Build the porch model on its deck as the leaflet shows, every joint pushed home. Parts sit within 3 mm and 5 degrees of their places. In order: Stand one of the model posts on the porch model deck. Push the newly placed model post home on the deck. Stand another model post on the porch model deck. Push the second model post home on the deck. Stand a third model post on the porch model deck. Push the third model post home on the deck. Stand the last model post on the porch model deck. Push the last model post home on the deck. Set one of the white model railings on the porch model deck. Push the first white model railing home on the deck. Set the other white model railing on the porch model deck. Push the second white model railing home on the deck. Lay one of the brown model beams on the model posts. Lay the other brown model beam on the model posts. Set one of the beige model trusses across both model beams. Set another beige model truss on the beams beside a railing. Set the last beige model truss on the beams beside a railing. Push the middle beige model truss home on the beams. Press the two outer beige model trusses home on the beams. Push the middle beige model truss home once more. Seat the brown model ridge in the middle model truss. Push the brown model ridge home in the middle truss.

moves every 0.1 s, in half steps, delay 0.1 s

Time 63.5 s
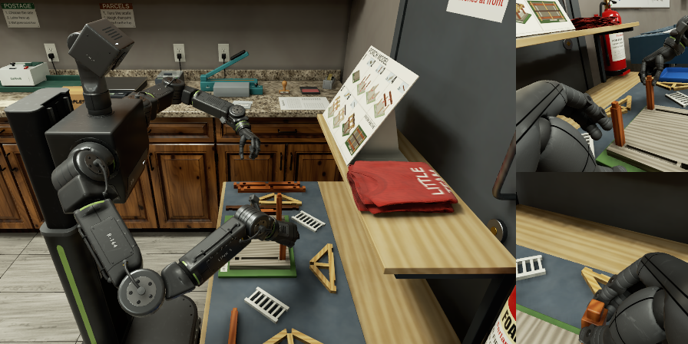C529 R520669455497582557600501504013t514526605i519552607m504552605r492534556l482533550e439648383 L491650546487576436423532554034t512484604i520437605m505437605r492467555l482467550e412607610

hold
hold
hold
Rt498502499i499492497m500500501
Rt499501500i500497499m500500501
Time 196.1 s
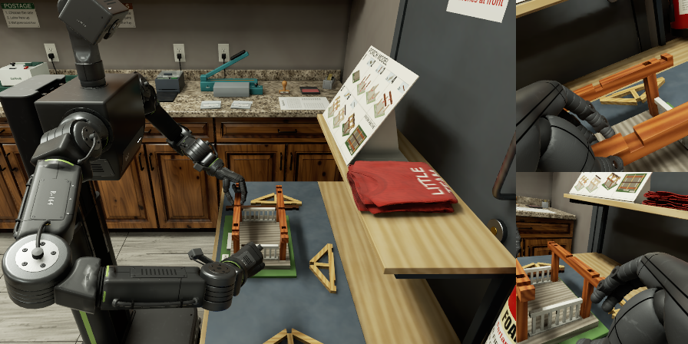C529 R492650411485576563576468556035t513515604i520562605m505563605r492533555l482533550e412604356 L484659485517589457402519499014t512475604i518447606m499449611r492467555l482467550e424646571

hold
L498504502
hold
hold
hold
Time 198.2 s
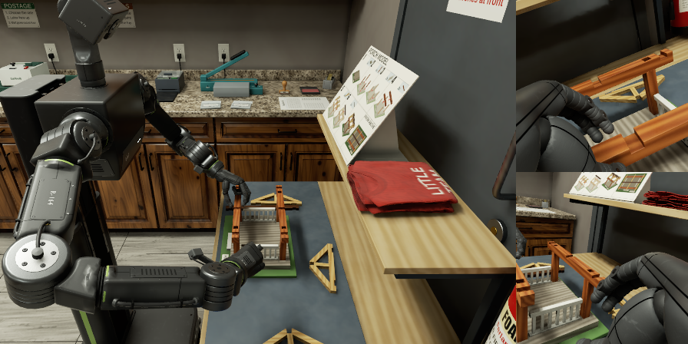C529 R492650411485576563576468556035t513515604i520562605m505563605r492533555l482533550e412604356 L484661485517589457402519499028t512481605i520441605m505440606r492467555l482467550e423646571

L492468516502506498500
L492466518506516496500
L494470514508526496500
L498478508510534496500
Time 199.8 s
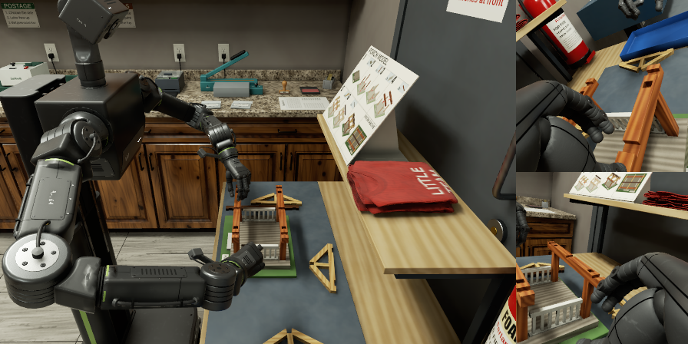C529 R492650411485576563576468556035t513515604i520562605m505563605r492533555l482533550e412604356 L484653483499597478438517576027t512481605i520441605m505441605r492467555l482467550e445623580

L500498488514546494500
L500498488514546494500
L498500488514546494500
L498502488514546494500
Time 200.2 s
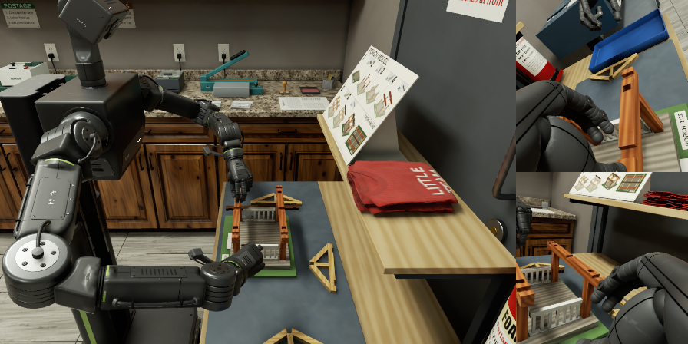C529 R492650411485576563576468556035t513515604i520562605m505563605r492533555l482533550e412604356 L484652481497599485458512590027t512481605i520441605m505441605r492467555l482467550e449619578

L498504490516544494500
L500506492516544494500
L500508494514540494500
L498512496510530496500e520488478
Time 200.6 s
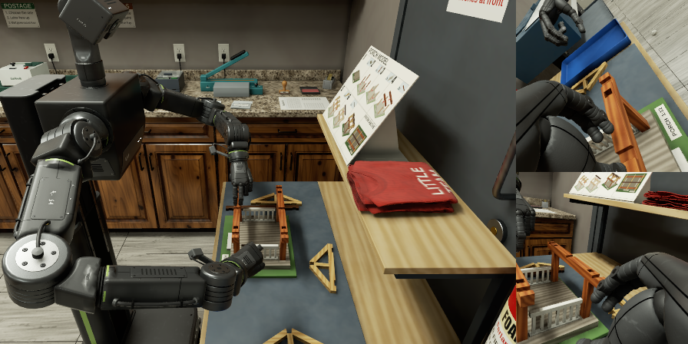C529 R492650411485576563576468556035t513515604i520562605m505563605r492533555l482533550e412604356 L484653479498600495484504599027t512481605i520441605m505441605r492467555l482467550e455616573

L498510496506520496500
L498506500502510498500
hold
hold
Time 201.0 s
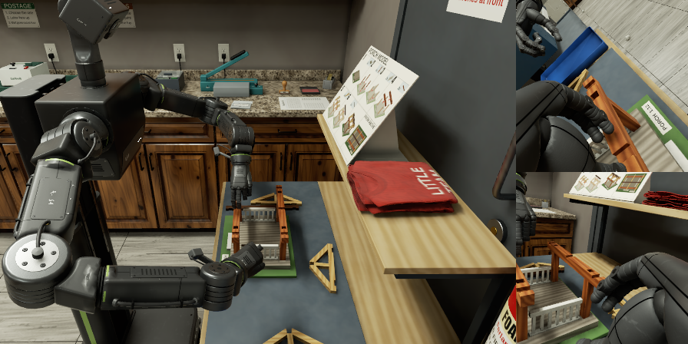C529 R492650411485576563576468556035t513515604i520562605m505563605r492533555l482533550e412604356 L485655479500600500499500600027t512481605i520441605m505441605r492467555l482467550e458615570

hold
L496510502
L494518502
L496524502500498500500
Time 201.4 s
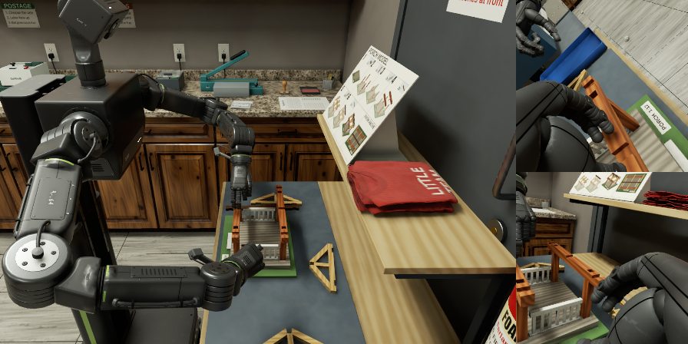C529 R492650411485576563576468556035t513515604i520562605m505563605r492533555l482533550e412604356 L484657479500600500499500600027t512481605i520441605m505441605r492467555l482467550e457616570

L496520502
L498518502
L498518502
L498522502
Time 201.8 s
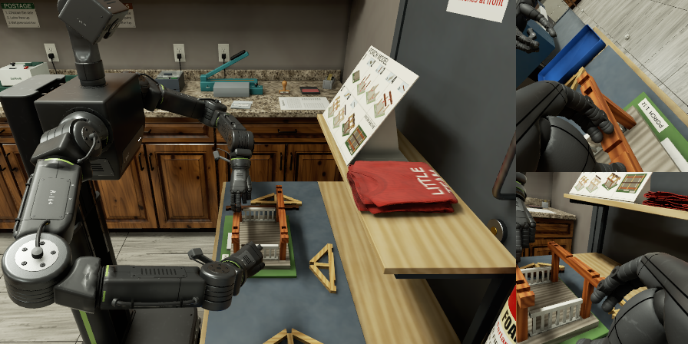C529 R491650411485576563576468556035t513515604i520562605m505563605r492533555l482533550e412604356 L484658479500600500498500600027t512481604i520441605m505441605r492467555l482467550e457616570

L500528502
L500530502500500500500i500499500
L500532504
L500526504t501499500
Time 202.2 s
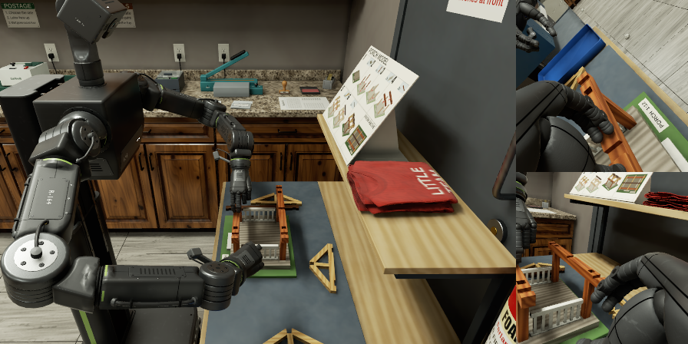C529 R491650411485576563576468556035t513515604i520562605m505563605r492533555l482533550e413604357 L484659478501600500498500600028t512482604i520441605m505441605r492467555l482467550e457617569

L500520504
L500514504t501493499i500502500m500503500r500500499l501500499
L498508504t502486497i500506499m500506498r500500498l501500498
L498506504t502481495i499508498m500508497r500500497
Lt502485496m500505498l501500498
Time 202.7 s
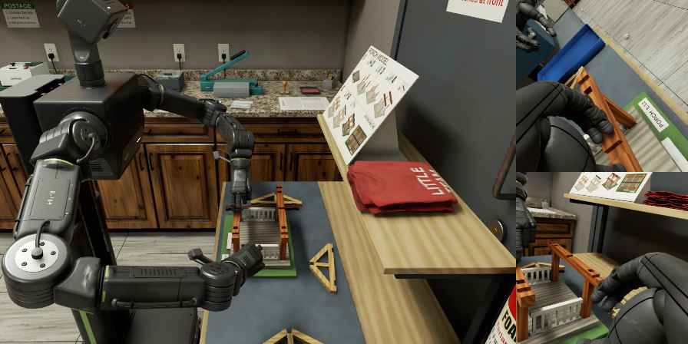C529 R492650411485576563576468556035t513515604i520562605m505563605r492533555l482533550e412604356 L484659478500600500498500600018t513475603i520443604m505445604r492467554l482467549e457617570

Lt499510502i500496501m500494502r500500502l500500502
Lt499515504i501493502r500500502l500500502
Li501491503
Lt499508502i501492502m500496501r500500501
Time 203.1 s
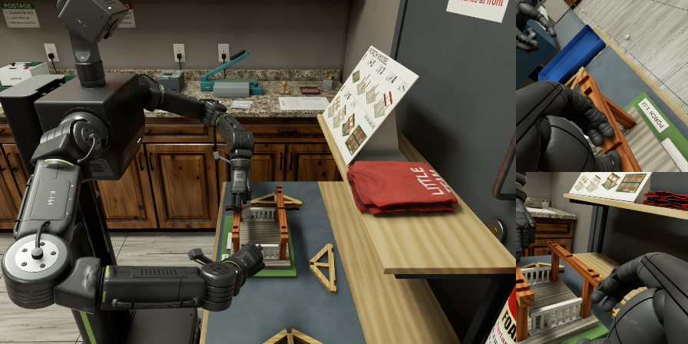C529 R491650411485576563576468556035t513515604i520562605m505563605r492533555l482533550e412604356 L484659479500600500498500600019t513475603i519444604m505443604r492467555l482467550e457617570

Lt499507502i501493502
Lm500499501
Lt499505501i501494501
hold
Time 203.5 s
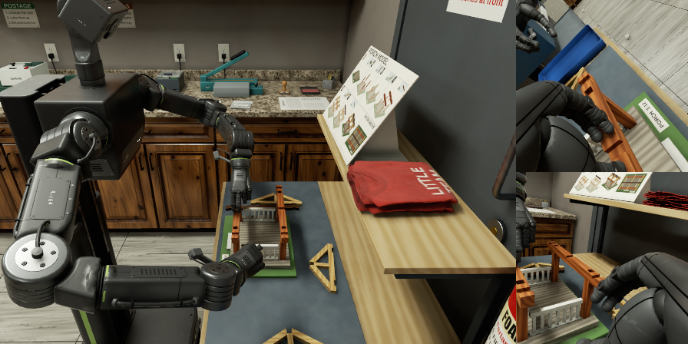C529 R491650411485576563576468556035t513515604i520562605m505563605r492533555l482533550e412604356 L484658478500600500498500600029t512481605i520439606m505440606r492467555l482467550e457617570

hold
Lt500503500
Li500498500
Li500499500
Lt501501500m500501499
Li499500500
hold
Lt501500500i500501500m500499500
L498506504t501503500i500498500m500496500
R498496502 L498500504m500496501
R498492502 L498490506498498502500
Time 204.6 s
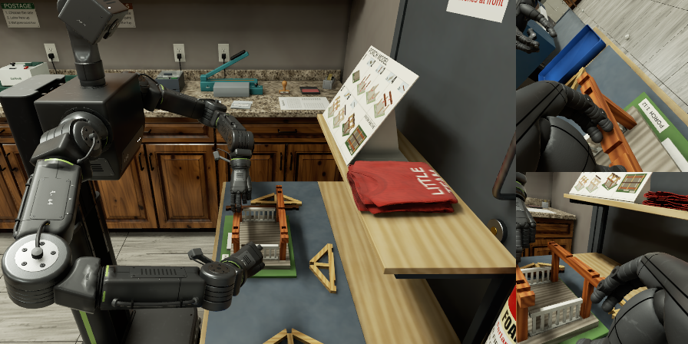C529 R491650411485576563576468556035t513515604i520562605m505563605r492533555l482533550e412604356 L484658478500600500498500600032t512483604i520438605m505439605r492467555l482467550e457617570

R498494502 L500482514494490504500i500498500
R498500502 L502476524488482508500t500500501
L502478542482474512500t500499500i500501500
L504478558478472516500
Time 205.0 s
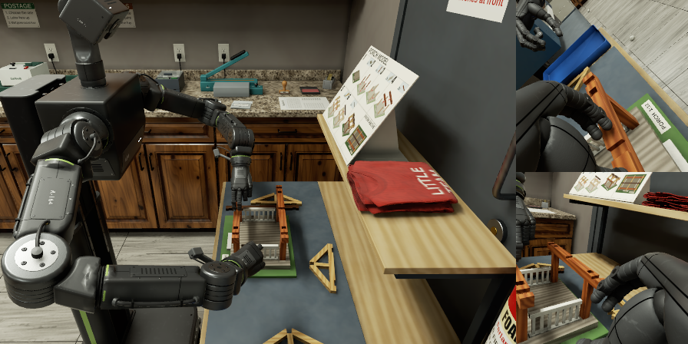C529 R492650411485576563576468556035t513515604i520562605m505563605r492533555l482533550e412604356 L485656481497600496492504600036t513485605i520436605m505437606r492467555l482467550e454616575

L504478578476468518500
R498500502 L508476594474468518500
L507474608474466518500
L509472618476468518500
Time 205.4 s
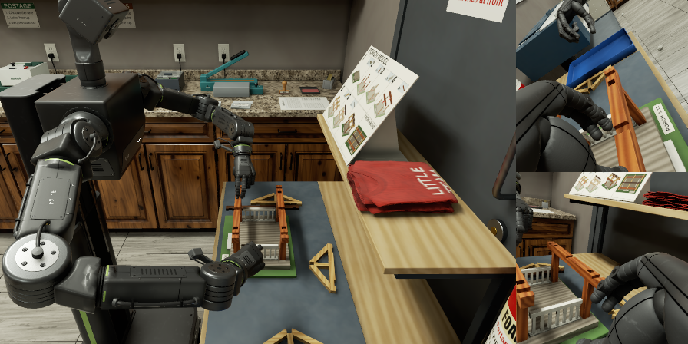C529 R492650411485576563576468556035t513515604i520562605m505563605r492533555l482533550e412604356 L486652493489597480473517595034t513484604i520437605m505437606r492467555l482467550e442615588

L509472624476468518500
L509472628476468518500
L509474630476468518500e416454562
L507474628476466518500
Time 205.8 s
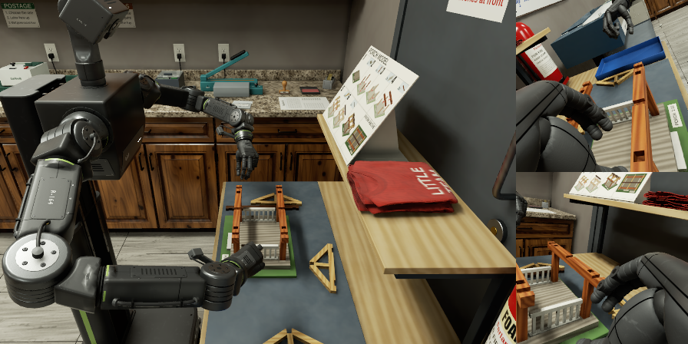C529 R492650411485576563576468556035t513515604i520562605m505563605r492533555l482533550e412604356 L487647514485592463453526584034t513484604i520437605m505437606r492467555l482467550e427609600

L507478622476466518500
L507482614476466518500
L508488604476468518500
L506492592476470516500
